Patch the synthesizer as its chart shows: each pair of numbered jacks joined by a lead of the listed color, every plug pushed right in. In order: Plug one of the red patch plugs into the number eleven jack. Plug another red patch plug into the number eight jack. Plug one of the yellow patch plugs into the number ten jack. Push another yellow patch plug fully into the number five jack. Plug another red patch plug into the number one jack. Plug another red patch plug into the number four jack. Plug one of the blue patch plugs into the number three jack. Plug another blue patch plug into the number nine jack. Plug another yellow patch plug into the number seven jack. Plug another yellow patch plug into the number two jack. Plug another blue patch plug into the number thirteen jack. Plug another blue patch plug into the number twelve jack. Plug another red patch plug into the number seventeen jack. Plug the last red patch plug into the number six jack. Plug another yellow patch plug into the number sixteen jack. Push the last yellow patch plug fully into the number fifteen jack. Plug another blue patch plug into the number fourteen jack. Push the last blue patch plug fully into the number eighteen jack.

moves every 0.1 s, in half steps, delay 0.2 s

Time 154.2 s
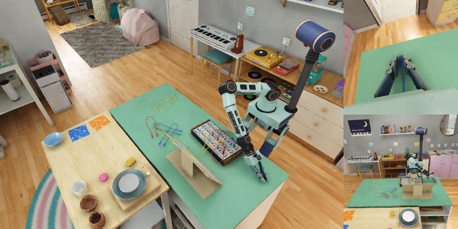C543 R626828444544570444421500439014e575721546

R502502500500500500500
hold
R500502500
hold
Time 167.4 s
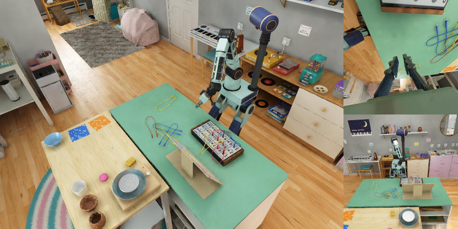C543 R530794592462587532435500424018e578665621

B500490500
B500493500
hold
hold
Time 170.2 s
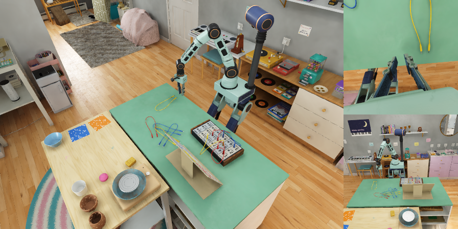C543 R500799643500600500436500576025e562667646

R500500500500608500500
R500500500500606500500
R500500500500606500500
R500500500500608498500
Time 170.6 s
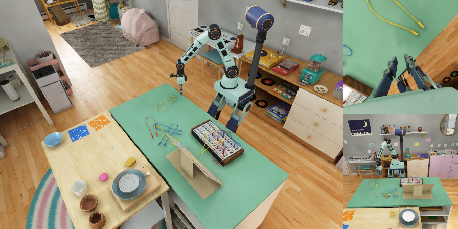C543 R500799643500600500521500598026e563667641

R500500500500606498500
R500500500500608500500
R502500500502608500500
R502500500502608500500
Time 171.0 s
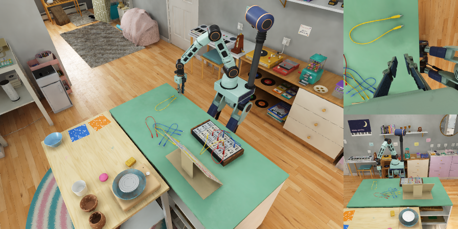C543 R499799643500600500579500561025e562668637

R500500500500608500500
R500502500500606500500
R497502504502598498500
R486508530509566495500
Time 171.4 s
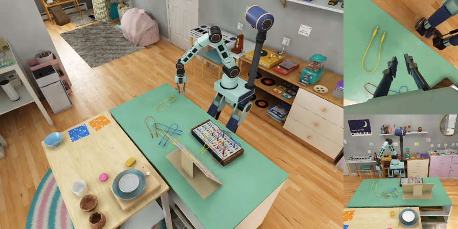C543 R500799643500600500599500484025e563668632

R473516558517530490500
R465530575522514483500
R463542575524510481500
R466552565524510483500
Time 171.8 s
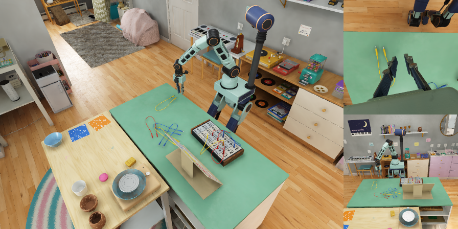C543 R496801651506600507578499437026e553675626

R472554550520508485500
R482548533515506490500
R488536520511504493500e465542492
R495520509
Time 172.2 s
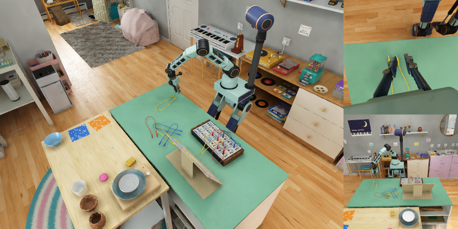C543 R490812664521595521573499431026e537691621

R496506502502500500500
hold
hold
R496506497505500495500
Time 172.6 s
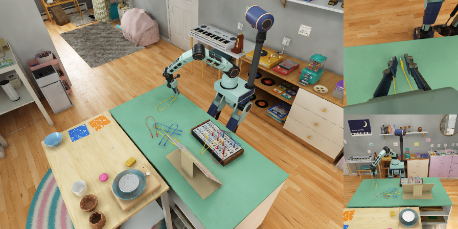C543 R489816666524594524572499430026e534694621

R491512493513500488500
R487520490518502484500
R487522492522502481500
R487524492522502481500
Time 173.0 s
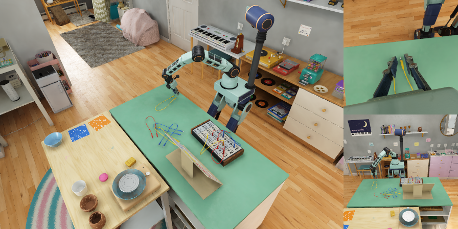C543 R488817665528592528572500430026e532698619

R487522494520500481500
R491520495518500484500
R493520495516502486500
R496516497513500488500
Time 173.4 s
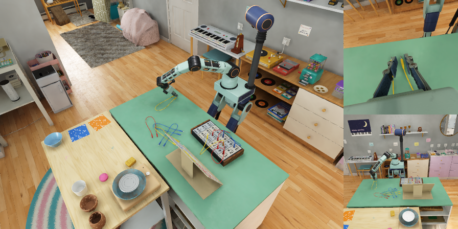C543 R485822664541581541571500429026e525714613

R496516499511500491500
R498518498507500493500
R500522498
R500514500
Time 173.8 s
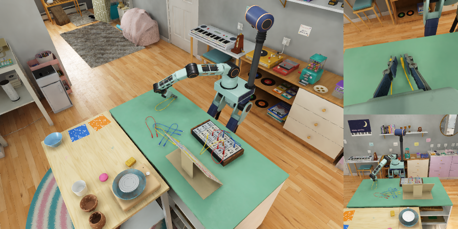C543 R483826663549572549570500429025e521729611

R500506500500500500500
hold
hold
R500504498
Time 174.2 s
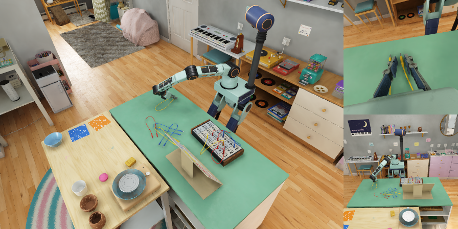C543 R483828662550571550570500429025e520730611

R498502498
hold
R498502498
hold
hold
R498502498498500500474
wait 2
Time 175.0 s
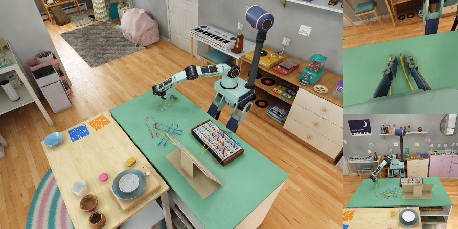C543 R483828662550570550570500429026e520731611

hold
hold
hold
hold
hold
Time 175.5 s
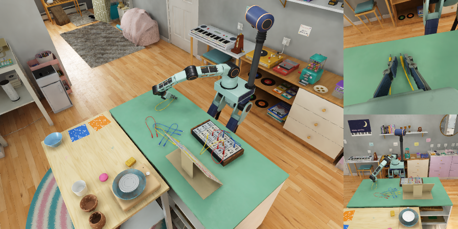C543 R483828662550571550570500429016e520731611

hold
hold
hold
hold
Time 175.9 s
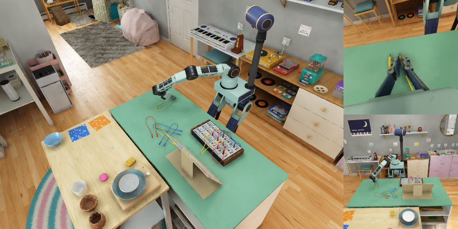C543 R483828662550571549570500429007e520731611

R502488500500498502500
R502464498498494502500
R503438494493488505500
R507420489487478510500
R510410485485472512500
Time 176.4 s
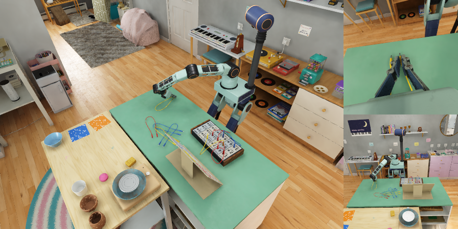C543 R483823662548572550573500431007e521727610

R512404480483468512500
R511404478481468511500
R513406476481468509500
R515420464481470507500
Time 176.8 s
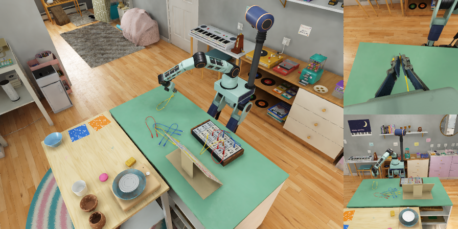C543 R485800658527583548587500451007e539695607

R523440443481470507500
R527468428480468505500
R530500419480468503500
R530524417478468503500e541468521
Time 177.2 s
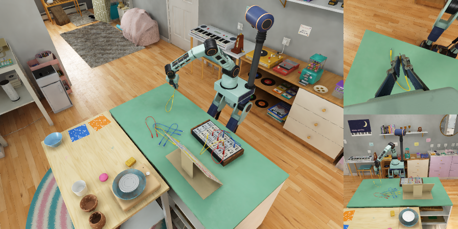C543 R490787646511591540596500473007e557677612

R530534417478470503500
R530536419476470501500
R530538417476468499500
R530536419477468497500
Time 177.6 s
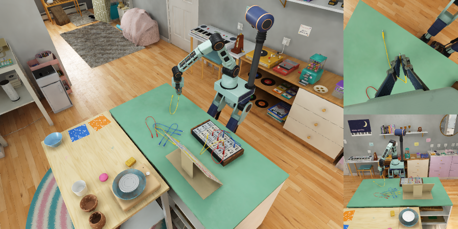C543 R495793630502596529600500494007e563673614

R530532417477468497500
R532526417477468495500
R534518417477470495500
R537510414477468493500
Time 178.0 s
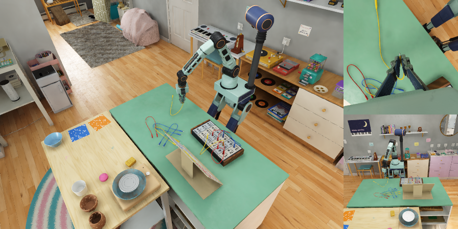C543 R502801610498599511598500521007e566671616

R540500416477468491500
R544492418478468489500
R544484420478468489500
R544480420480468488500
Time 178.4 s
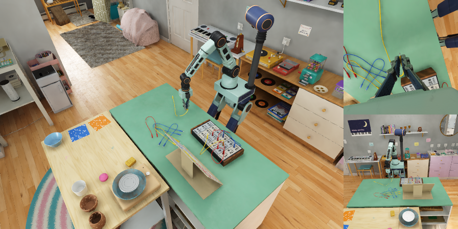C543 R509802594502600496591500541007e566670618

R544480420482468486500
R544480418482468484500
R544482420482470484500
R544482420484468484500
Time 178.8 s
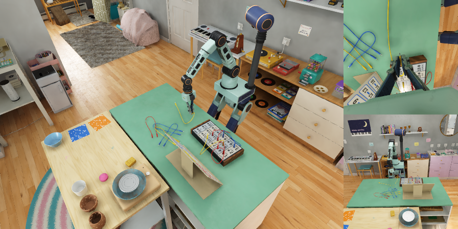C543 R518798575513598485578500562007e566670619

R546480417484468482500
R545480415485468480500
R544480418488470481500
R545482413488468481500
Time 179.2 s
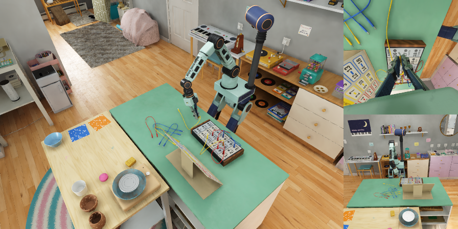C543 R527794557529593478561500579007e562673616

R545482415487468479500
R545484415489468479500
R545490415491470479500
R547508413493468479500
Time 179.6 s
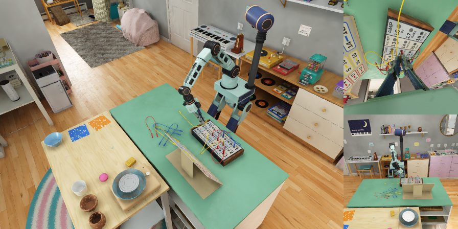C543 R536790539547586480540500592007e555680608

R542532418495470478500
R536554433495472478500
R526568450495476480500
R516566468496484486500
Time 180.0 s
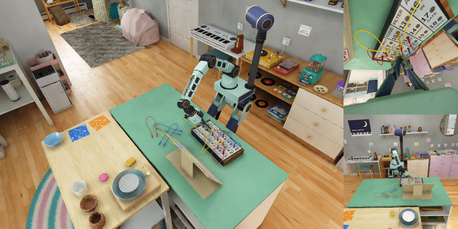C543 R546793520564576490517499599007e547697594

R512556480497492494500
R507536491
R502514498
hold
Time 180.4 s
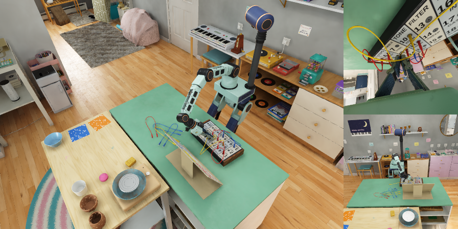C543 R549807514571570496506500600007e543719583

R498500500500500500500
hold
hold
hold
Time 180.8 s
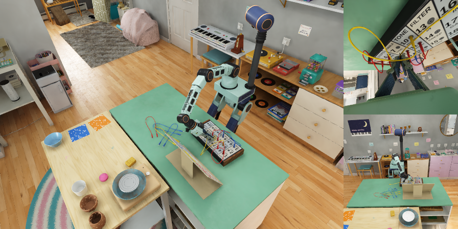C543 R549807514571571496506500600007e543718583

R492506497500500498500
R483510496499500496500
R486514498501500496500
R494512499
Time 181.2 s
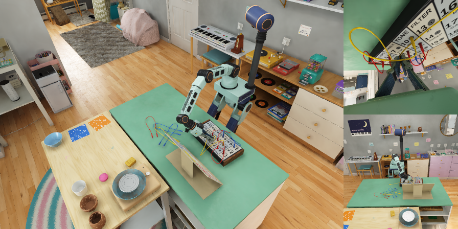C543 R548808514571570496506500600007e542720583

R500510500
R502508500
R500510500
R500510500
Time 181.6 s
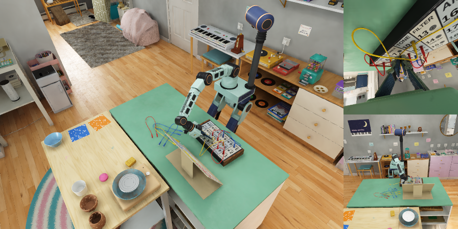C543 R547810513572569496506500600007e541725582

R500510500
R500508500
hold
hold
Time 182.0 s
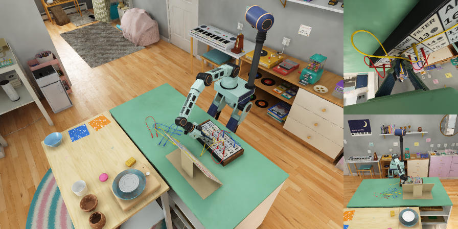C543 R547812514572569496506499600007e541726581

hold
hold
R500502500498500516500
R502502500500500532500
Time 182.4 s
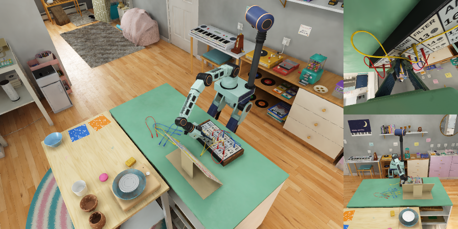C543 R547812514572569496506499600007e541726581

R502500500501500542500
R500502498501500540500
R496504501501500524500
R494506501
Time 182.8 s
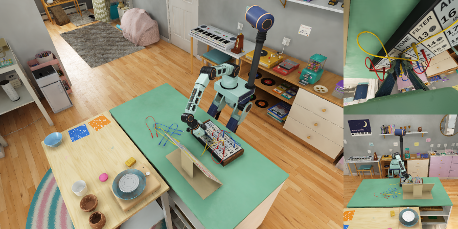C543 R548812513556583497506500600007e547714581

R496508501
R496508501
hold
hold
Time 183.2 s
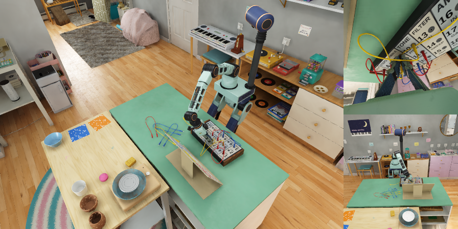C543 R547812513550586497506500600007e551708581

hold
R498514500
R498518500
R498522500
R498524500
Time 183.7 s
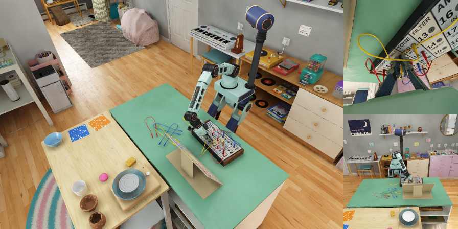C543 R547813513550586497506500600007e551709581

hold
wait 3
R498510500
R498504500
R498500500
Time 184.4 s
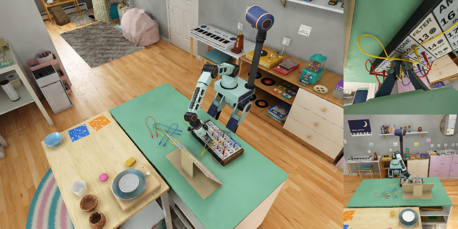C543 R547814513551586497506500600007e550710581

R498498500
R498496500
R498494500
hold
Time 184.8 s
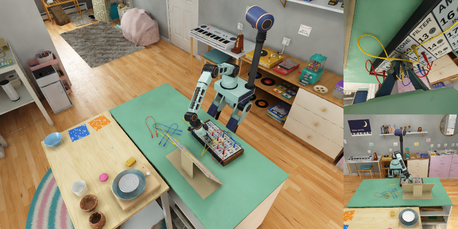C543 R547814513550587497506500600007e551709581

hold
R498494500500500500511
hold
hold
hold
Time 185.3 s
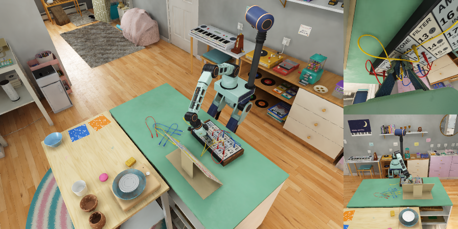C543 R547814513549587497506500600009e551709581

R496488501500502500500
R488462500
R479436507501508506500
R472420516502518514500e517430540
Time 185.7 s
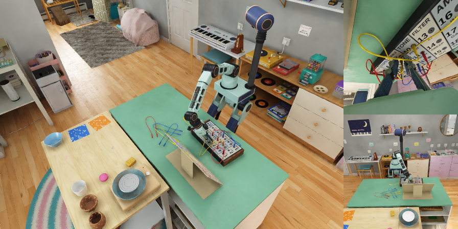C543 R547812513549587497506500600019e551708581

R466420535502528518500
R461434558504532518500
R459454576507532519500
R458470582507530519500
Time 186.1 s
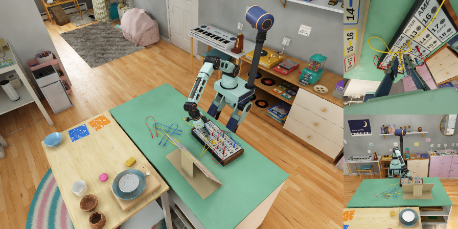C543 R540795519539592491522500598019e557689593

R457482584509530519500
R455490587511532519500
R457494586511532519500
R455496587512532519500
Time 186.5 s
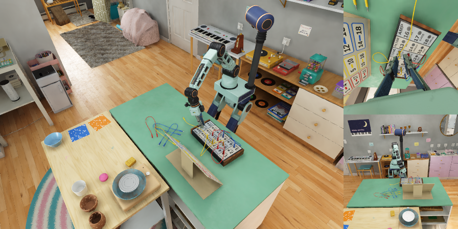C543 R531789537523597488545500590019e565676605

R455498585514532516500
R456500582514532516500
R457498586514532516500
R457498584516530514500
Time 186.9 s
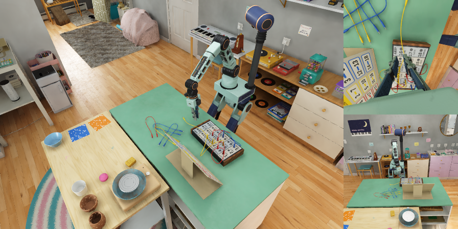C543 R523788554510599492563500578019e570671610

R454502583518532514500
R454510581518532514500
R459522576518532512500
R461540572519532510500
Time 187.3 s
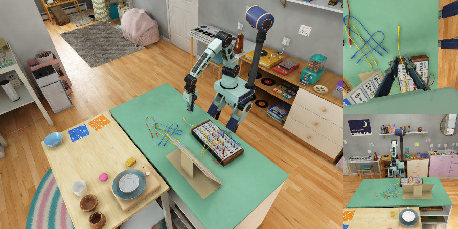C543 R514788573498600502580500560019e574668614

R467560559519532510500
R476574546519532510500
R483578537519530508500
R485572526519526506500
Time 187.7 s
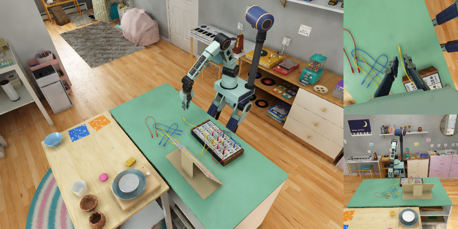C543 R505798590493598518593500536019e569674605

R488562520515522506500
R492548513511516505500
R495530509506510503500
R499512504
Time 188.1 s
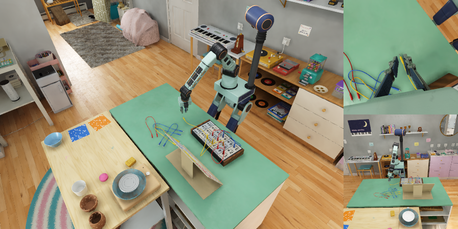C543 R503812595494595531598500519019e564682596

hold
R500500500500500500500
hold
hold
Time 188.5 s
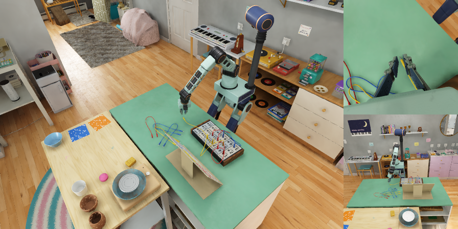C543 R502816596495594534599500515019e563686592

R501504496508500501510
R501510492516500502500
R500516486525498505500
R502520488529498506500
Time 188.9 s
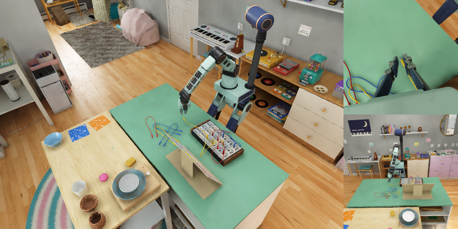C543 R502816596495593536599500515020e563687591

R502520488531500506500
R502520488529500506500
R501520490527498505500
R501518492523498505500
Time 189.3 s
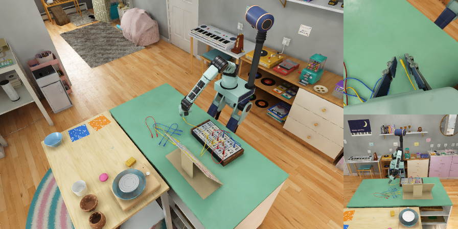C543 R502820593492584554599500515029e566698578

R501516494519498506500
R501514494519498504500
R499512496516500502500
R500514498512500502500
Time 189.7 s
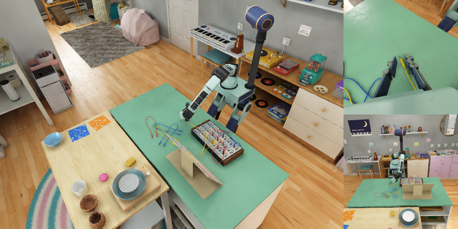C543 R503824591488572569599500516029e568713568

R500518500508500503500
R502518500506500501500
R500514500
hold
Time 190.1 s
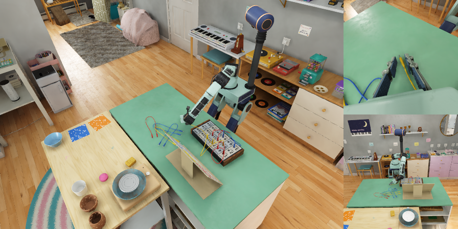C543 R503827590488566575599500516029e568719565

hold
R501504496
R503504494
hold
R501504496
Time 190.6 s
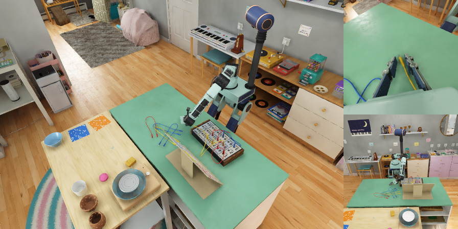C543 R503828590488564576599500516028e568721565

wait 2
R501502496498498498490
R501502496498498500490
R502504498500500500474
hold
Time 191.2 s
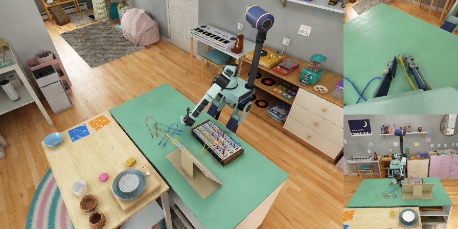C543 R503828590487564575599500517021e569721565

hold
hold
hold
hold
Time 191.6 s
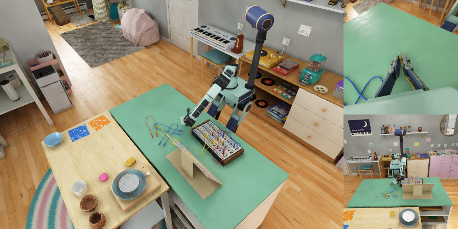C543 R503828589487564576599500516008e569722564

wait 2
R500488500498500498500
R502468500496498499500
R507442495490496497500e511428525
R516420484479492495500
